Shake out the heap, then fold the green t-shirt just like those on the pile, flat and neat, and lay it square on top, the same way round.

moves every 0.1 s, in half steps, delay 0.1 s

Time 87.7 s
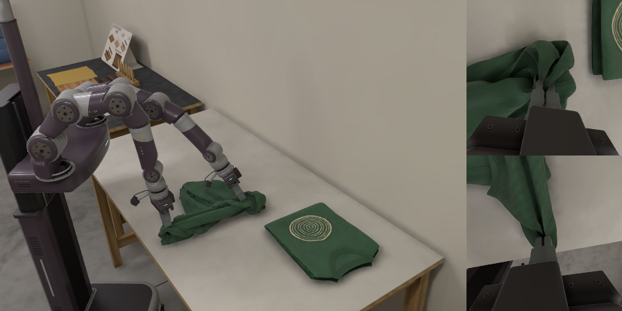C530 R423769582507600500554496416003e404644581 L494775627546588490525476406007e415683650

R494528487500500503500 L498534491
R495508494 L499512498
R494500500
hold
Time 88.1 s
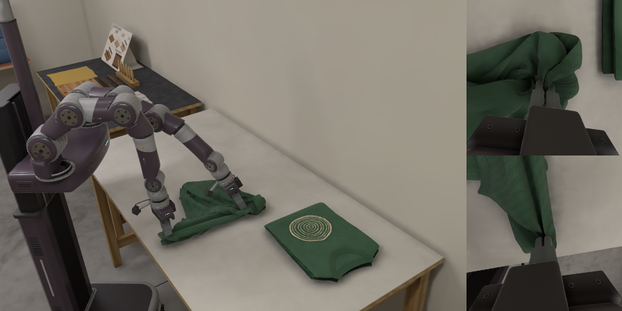C530 R423774580506600500554497416003e405648580 L494781625545588490525476406007e415689650

hold
hold
hold
hold
L497494503
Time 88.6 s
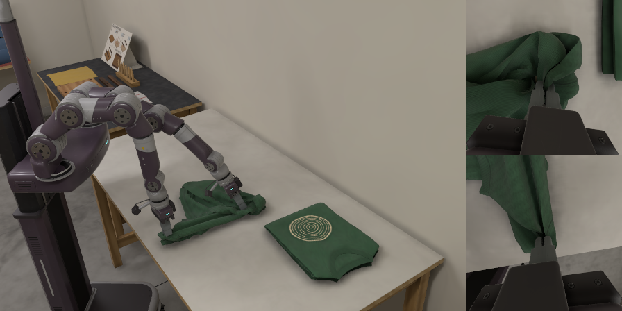C530 R423774580506600500554497416003e405648580 L494781625546588490525476406007e415689650

L498486501502500499506
L501488502
L498494501
L496496501500500500500
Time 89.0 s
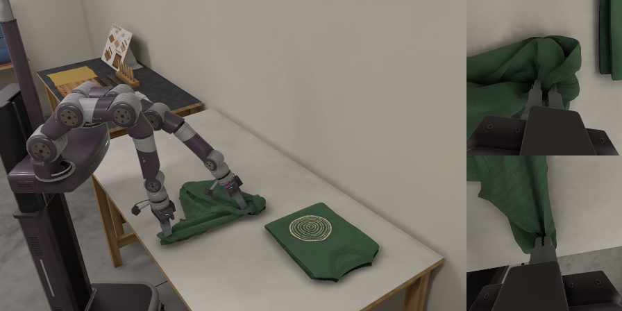C530 R422774579506600500554497416003e405648580 L494779626546588490525477406013e415687650

hold
hold
L498498501
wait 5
L500498503
hold
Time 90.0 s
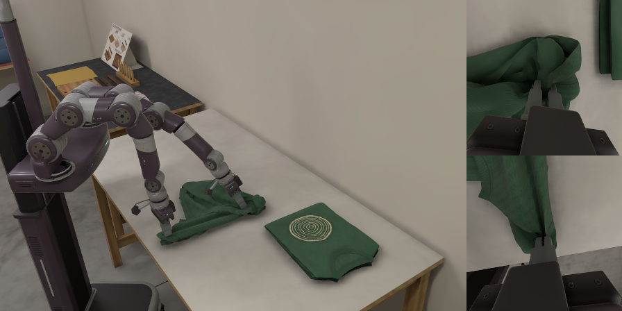C530 R422774579505600500554497416003e405648580 L494779626546588490525477406013e415687650

hold
hold
R492498494
R485498489
R481498487
